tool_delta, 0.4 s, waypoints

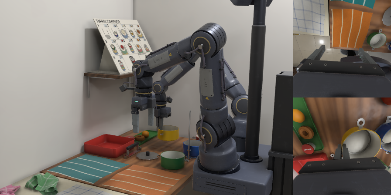R 70 524 1901, 0 100 0, 84 0 -54, 3. L -9 378 1417, 0 100 0, 47 0 88, 110. Base. Camera 625, 0 18 98, 100 -1 0

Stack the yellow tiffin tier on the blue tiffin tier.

R491568355500500495497 L500500500 B500500500
